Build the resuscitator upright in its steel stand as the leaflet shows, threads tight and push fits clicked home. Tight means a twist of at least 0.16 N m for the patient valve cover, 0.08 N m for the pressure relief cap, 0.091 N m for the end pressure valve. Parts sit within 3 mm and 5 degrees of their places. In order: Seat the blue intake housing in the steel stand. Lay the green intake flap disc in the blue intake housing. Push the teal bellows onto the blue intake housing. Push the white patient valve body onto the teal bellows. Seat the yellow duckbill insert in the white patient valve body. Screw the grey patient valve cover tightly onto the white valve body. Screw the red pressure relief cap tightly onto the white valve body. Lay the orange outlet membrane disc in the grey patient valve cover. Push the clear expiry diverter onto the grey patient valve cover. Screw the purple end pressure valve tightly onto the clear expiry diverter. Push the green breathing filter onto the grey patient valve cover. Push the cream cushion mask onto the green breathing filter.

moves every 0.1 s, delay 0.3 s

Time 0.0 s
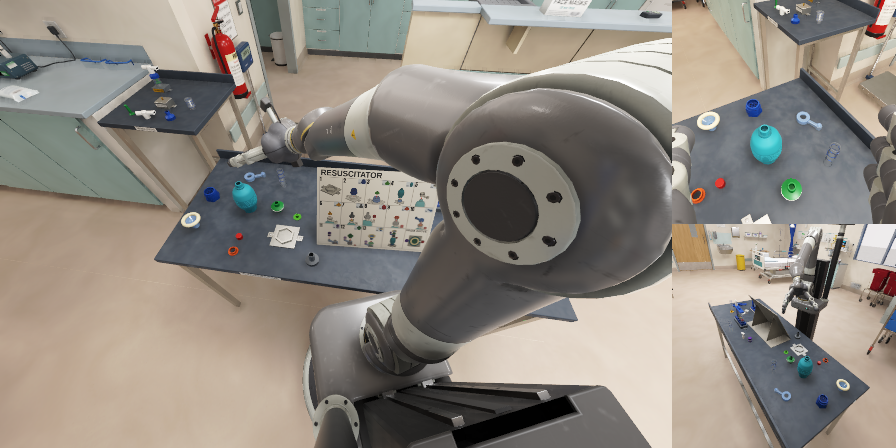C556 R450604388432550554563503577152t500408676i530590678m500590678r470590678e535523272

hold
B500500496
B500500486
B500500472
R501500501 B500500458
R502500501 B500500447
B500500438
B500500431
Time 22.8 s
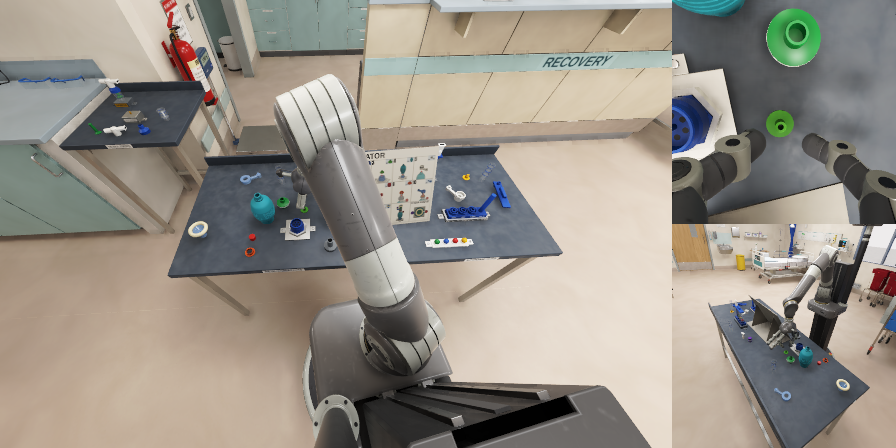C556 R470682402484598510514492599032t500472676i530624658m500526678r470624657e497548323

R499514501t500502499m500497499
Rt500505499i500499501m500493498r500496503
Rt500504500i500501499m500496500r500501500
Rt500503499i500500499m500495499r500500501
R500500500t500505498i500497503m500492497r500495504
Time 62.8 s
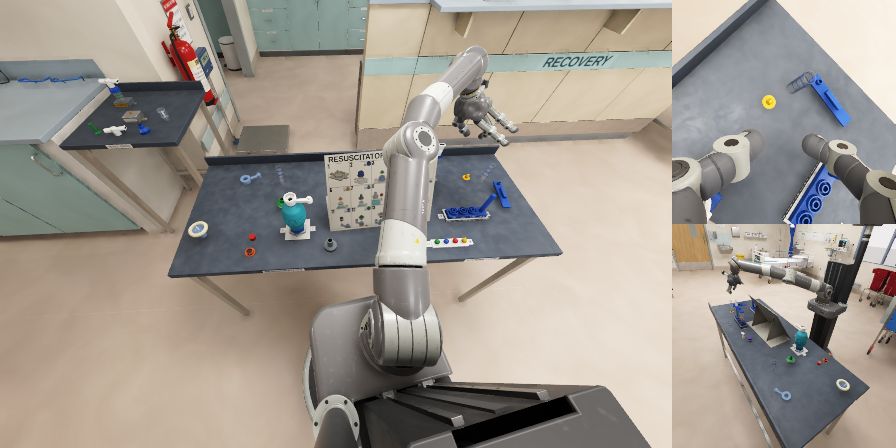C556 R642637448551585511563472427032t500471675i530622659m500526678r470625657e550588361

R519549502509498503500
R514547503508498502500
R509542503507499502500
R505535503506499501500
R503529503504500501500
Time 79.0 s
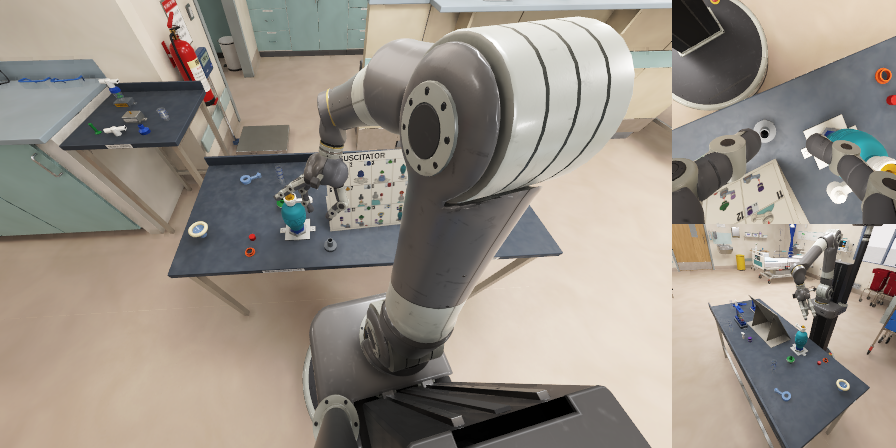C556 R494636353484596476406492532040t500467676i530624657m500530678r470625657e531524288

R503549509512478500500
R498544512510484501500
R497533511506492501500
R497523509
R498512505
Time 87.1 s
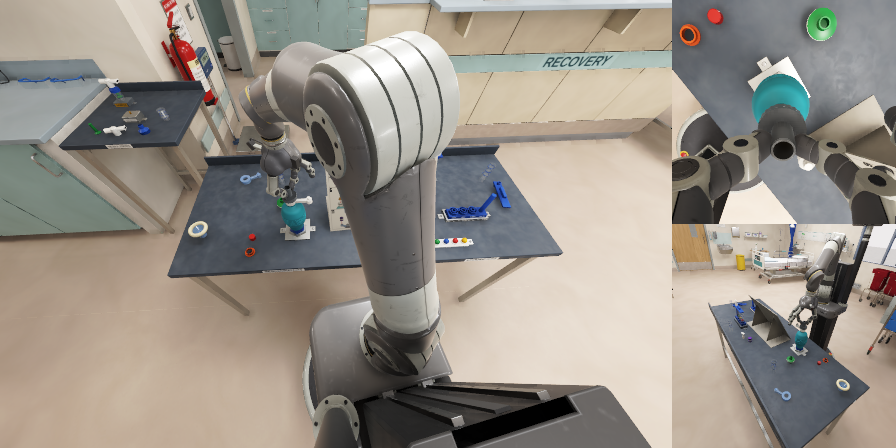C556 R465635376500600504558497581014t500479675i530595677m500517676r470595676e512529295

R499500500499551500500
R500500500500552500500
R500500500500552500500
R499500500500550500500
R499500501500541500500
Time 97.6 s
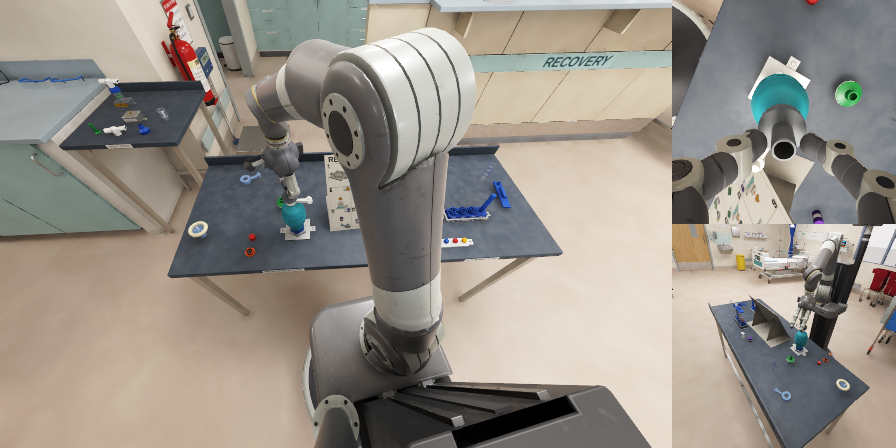C556 R464636377496600502434495575028t500473676i530624657m500525678r470624657e516529298

R500500500500452500500
R500500500500452500500
R500500500501452500500
R499500500501452500500
R499500499500452500500
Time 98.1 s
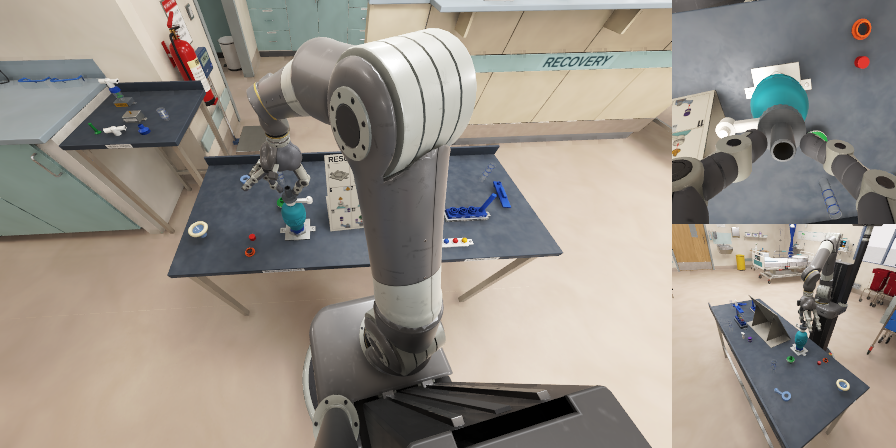C556 R464636377495600498400495494028t500473676i530624657m500525678r470624657e518530301

R500500500500453500500t500503500m500497500
R500500500500458500500t500504500m500495500
R500500499500467500500t500504500
R500500500500481499500t500504500m500495500
Rt500504500m500496500
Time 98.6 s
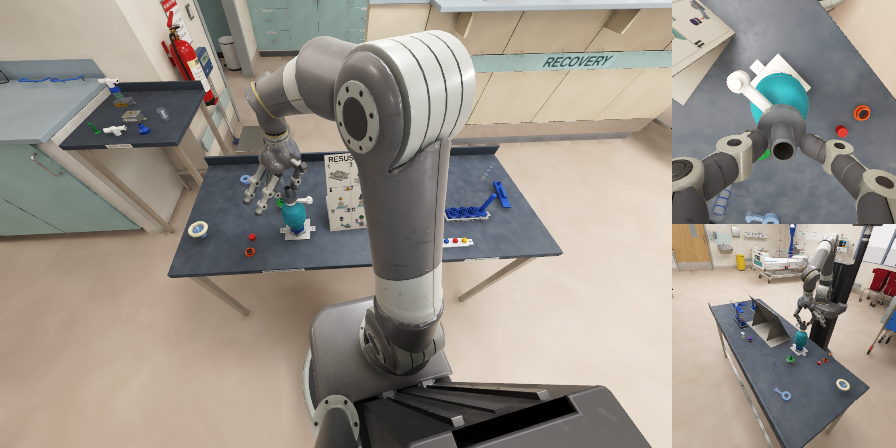C556 R464636376498600496442495419024t500475676i530624657m500522678r470624657e519530304

Rt500503499m500495498
R500500500500502500500t500512495i500495504m500480491r500496504
R500500500500512500500t500521491i500493506m500467483r500493505
R500500500500525500500t500524489i500492506m500463480r500492506
R500499500500537501500t500525489i500492506r500492506
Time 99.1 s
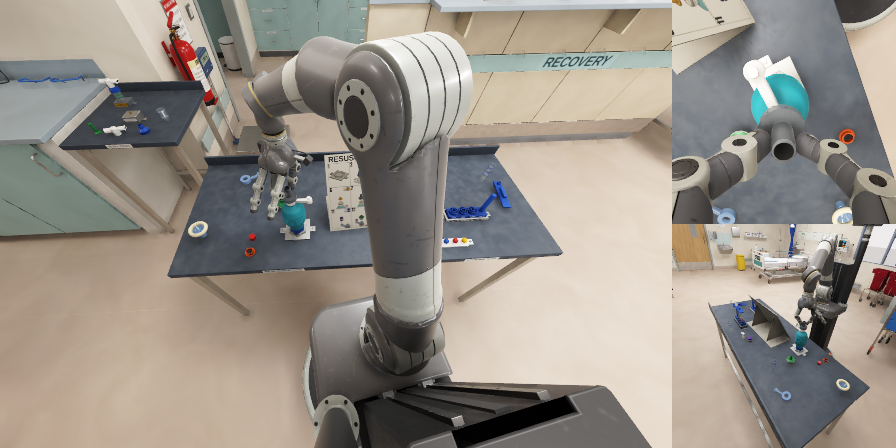C556 R464636377499600496456496410017t500478675i530623658m500518677r470624658e519531305

R501499500500546500500i500492506r500492505
R501499500500549500500i500492505r500492505
R500499500500549500500i500492505r500492505
R501499500500548500500i500492505r500493504
R501499500500548500500i500492505r500494504
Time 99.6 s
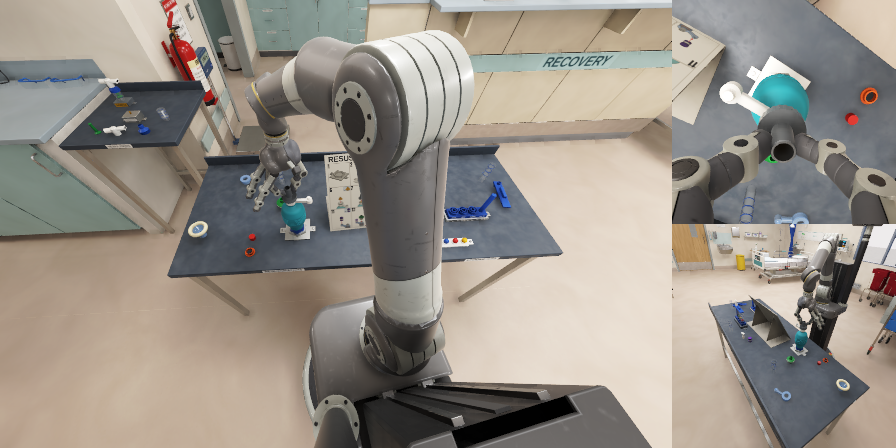C556 R464636377497600497408496462015t500479675i530611668m500517677r470610667e518530303

R501499500500548500500i500492505r500494504
R501499500500548500500i500493504r500495503
R501499500500548500500r500493504
R500499499500547501500i500498501r500493503
R500499499500546501500
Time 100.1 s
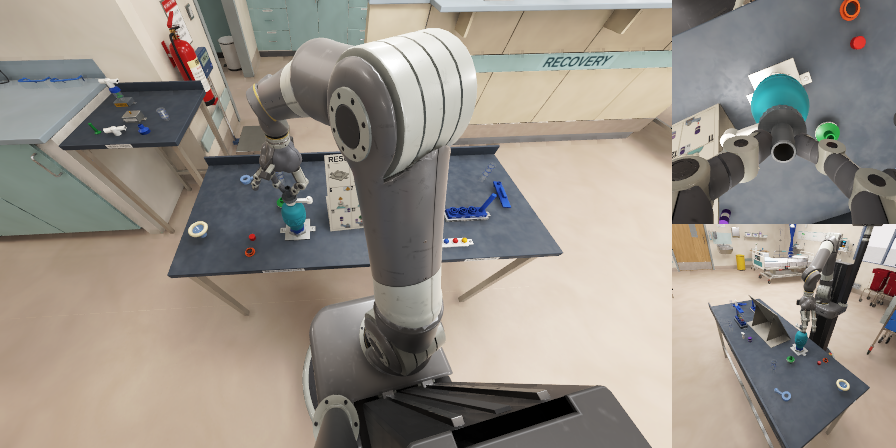C556 R465636377496600501414496551015t500479675i530599675m500517677r470601673e517529299

R501499499500546500500e493500494
R500499500499547500500
R499499499499548500500
R501499500500548500500
R500499499500548500500
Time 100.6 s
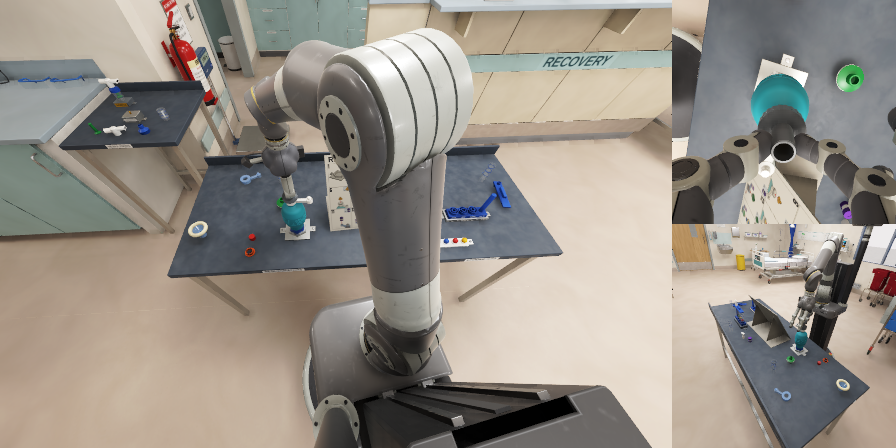C556 R465636377497600503486496599015t500479675i530597676m500517677r470594676e514529297

R500499499500548500500
R500500499500548500500
R500500499500548500500
R499499499499549500500
R499499500499550500500
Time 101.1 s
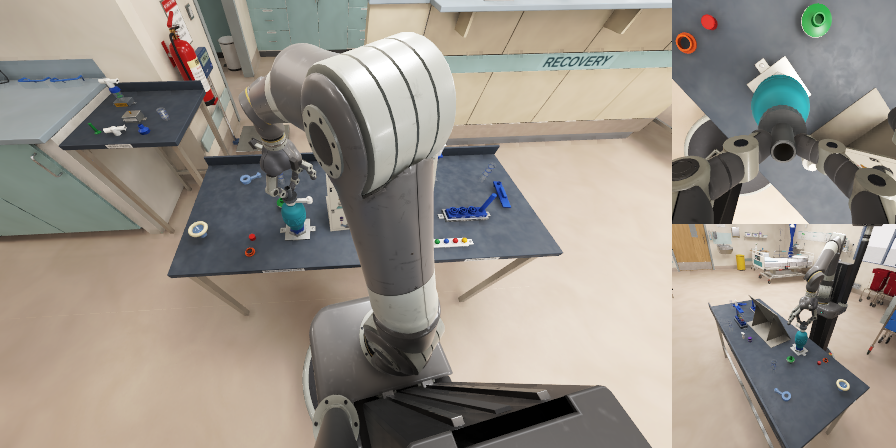C556 R465636376501600504571496570015t500479675i530597676m500517677r470594676e511529295

R500499500500552500500
R500499500500552500500
R499499500500552500500
R499500500500550500500
R500500500500542500500
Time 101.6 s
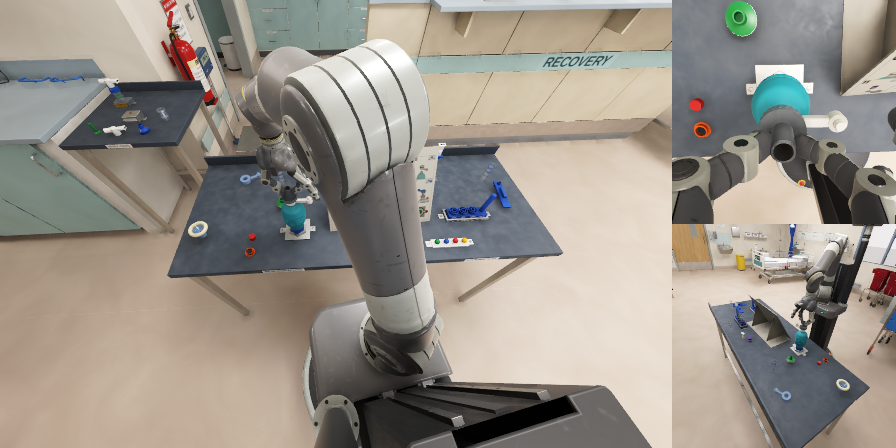C556 R465636376504600500598497481015t500479675i530597676m500517677r470594676e507531295

R500499500500531500500
R500499500500517500500
hold
hold
R501499500500502500500t500518493m500474488
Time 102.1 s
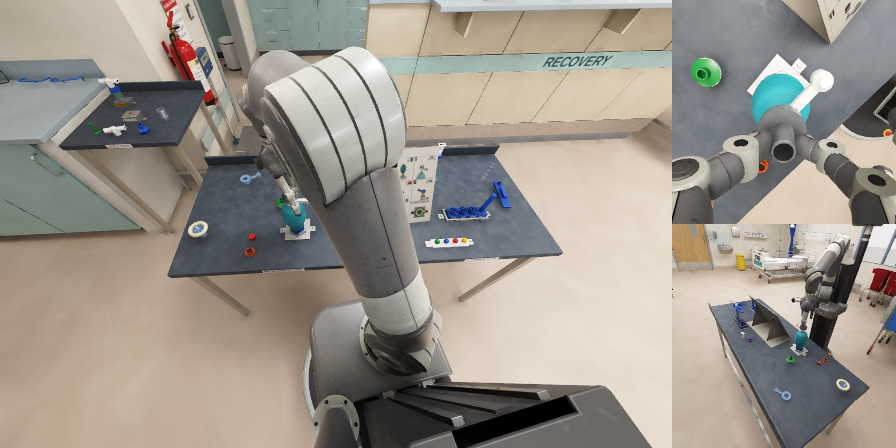C556 R464636376503600498564496423015t500479675i530597676m500517677r470594676e503532295

R501499500500505500500t500505498m500492497
R500499500t500499500m500501500
R500499500500497500500t500498500m500502500
R500500500500477500500t500497500m500502500
R501500500500457500500t500504499i500527482m500493498r500530482
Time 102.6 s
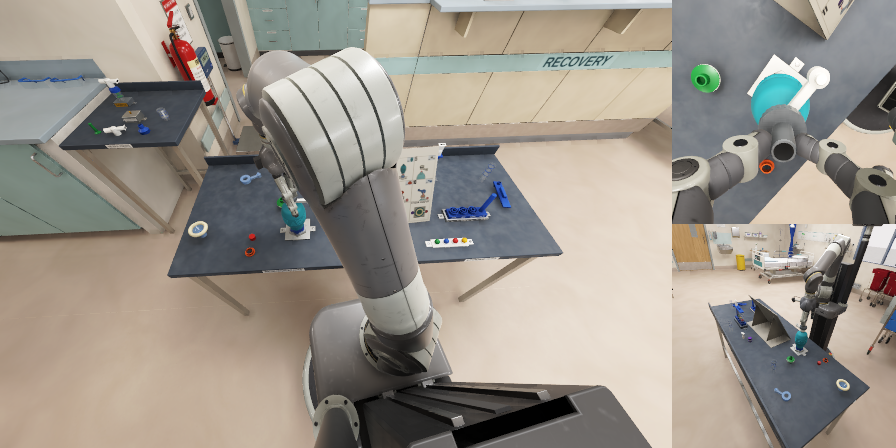C556 R464636376503600498561496421017t500478675i530597676m500518677r470594676e503532295

R501500499500448500500t500517494i500522486m500473489r500525486
R501499500501450500500t500529487i500509494m500458477r500511494
R500499500500468501500t500532484i500496503m500455472r500494504
R500499500500488500500t500532484i500492506
R500499500t500530485i500492505m500457474r500492505
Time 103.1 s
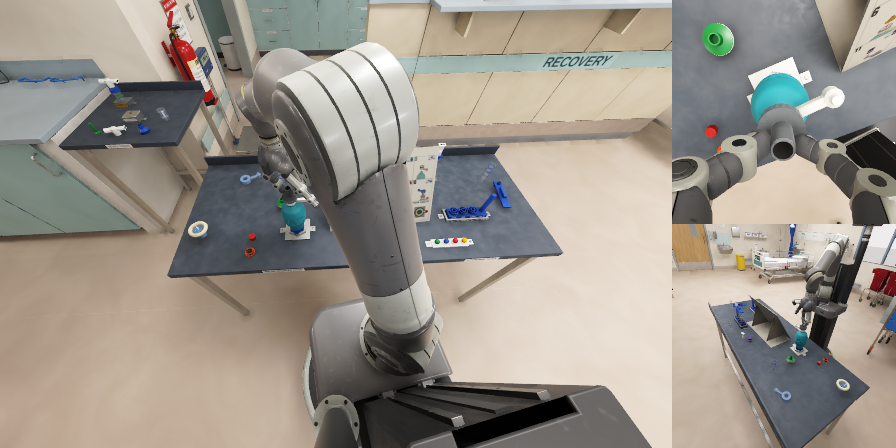C556 R465636376504600501598496481015t500478675i530617664m500516677r470618663e507531295

R500499499500502500500t500524489i500492505m500464481r500492505
R500499500500517501500t500519492i500492505m500471486r500492505
R500499501500533501500t500514495i500492505m500479491r500492505e491502498
R499500500500541500500t500516494i500494503m500475489r500492504
R499500499500540500500t500520492i500498501m500470486r500495502
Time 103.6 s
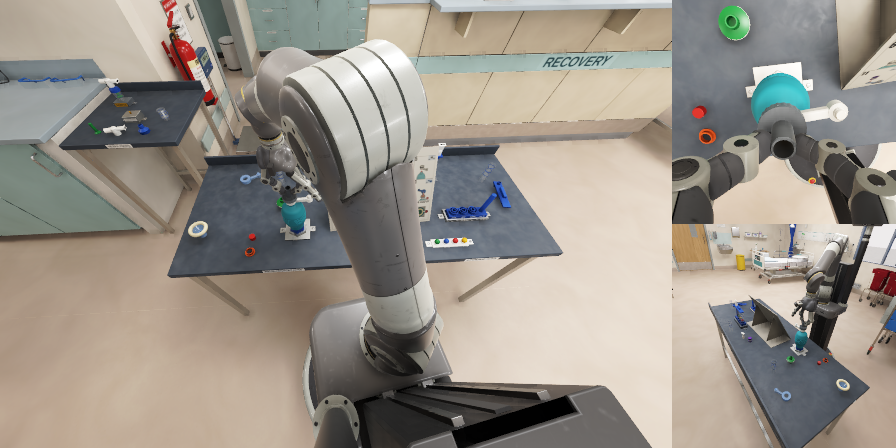C556 R464636376503600501598497481014t500479675i530605672m500517677r470605672e507531295

R500500500500526500500t500523490m500467483
Rt500518492i500498501m500473487r500496501
Rt500515494i500498501m500477490r500495502
Rt500518492i500499500m500473487r500497501
R501500500500501500500t500522490m500467483
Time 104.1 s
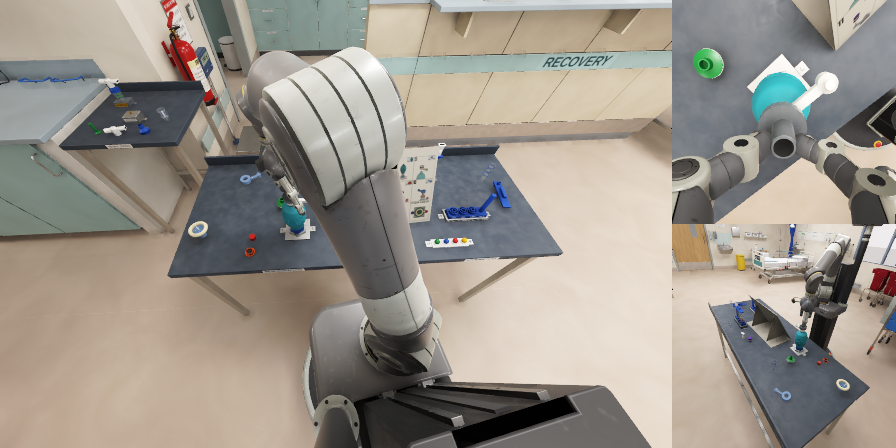C556 R464636376503600499575497434014t500479675i530600675m500517677r470596676e503532294

R501500500500506500500t500525489i500499500m500463480r500501500
R500500500500511500500t500527487i500498501m500460477
R500500500500512500500i500497501
R500500500500512500500
R500499500500509500500m500461478
Rt500521491m500468484
